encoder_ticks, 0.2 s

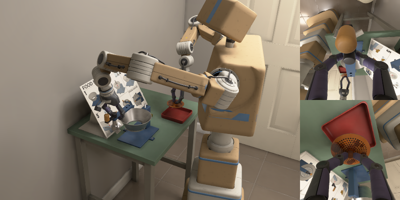R joints 101 55 -124 140 -56 -23 31, 276 -267 102, 17 18 -97, -71 71 0, 8, tips 0 -11 146, 0 13 146. L joints 114 23 -122 75 -59 42 -47, 463 184 236, -9 -33 -94, 96 -27 0, 21, tips 0 19 145, 0 -19 146. Torso joints 564. Base. Camera 20 1304 964, 22 -85 -48, -97 -25 1
3198,2676,633,3644,1416,1781,2401,8,0,-11,146,0,13,146,3347,2305,662,2898,1377,2527,1511,21,0,19,145,0,-19,146,564,0,0,2048

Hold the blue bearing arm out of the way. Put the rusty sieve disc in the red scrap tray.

3128,2717,637,3623,1442,1738,2322,0,0,3,139,0,-9,135,3353,2303,661,2895,1373,2534,1509,7,0,-4,135,0,15,128,560,0,0,2048
